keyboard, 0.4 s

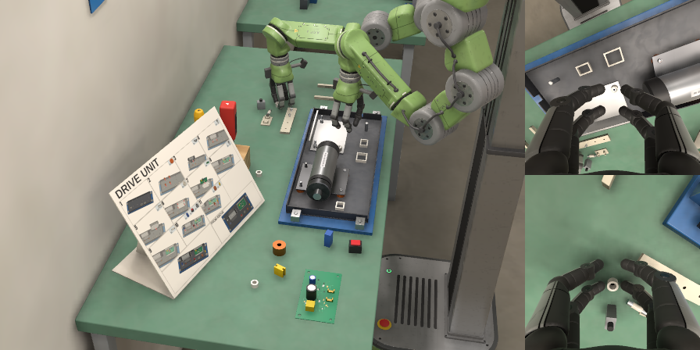R 48 1230 2014, 7 100 2, 31 0 -95, 23, tips 19 -20 146, 18 20 146, -18 20 146, -18 -20 146. L 226 1127 1716, 0 100 0, -56 0 -83, 21, tips 18 19 146, 18 -19 146, -18 -18 146, -18 18 146. Base. Camera 1246, -1 61 79, 100 2 0

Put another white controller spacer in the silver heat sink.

R> x10 thumb 0 6 0 index 0 -5 0 middle 0 -6 0 ring 0 5 -1 L> x1
